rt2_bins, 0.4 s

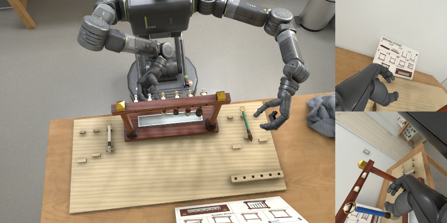R 543 -77 190, 99 17 -1, 16 -96 -25, 23, tips 15 28 124, 24 66 125, 6 66 125, -10 40 66, -21 39 60. L 687 319 200, 23 -85 -47, -97 -22 -6, 32, tips 15 -24 125, 23 -70 126, 6 -70 125, -10 -40 66, -22 -39 60. Base. Camera 1009 -52 1090, -41 3 -91, 11 99 -2

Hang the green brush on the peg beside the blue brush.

0 128 76 127 194 171 71 193 128 128 128 128 128 128 128 128 128 128 128 128 128 128 128 123 134 86 156 232 171 170 128 128 128 128 128 128 128 128 128 128 128 128 128 128 128 128 128 128
